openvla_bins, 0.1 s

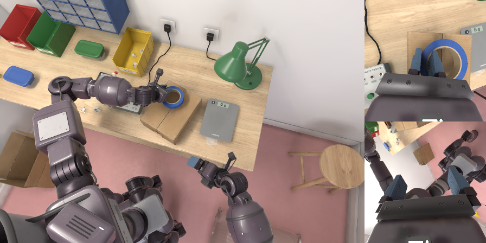R 65 183 830, -60 -12 79, 57 62 54, 94. L -80 -156 1044, 48 -27 83, 76 60 -25, 20. Camera 1090, -5 -32 -95

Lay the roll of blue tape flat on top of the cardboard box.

128 128 128 128 128 128 255 127 136 128 128 129 130 1
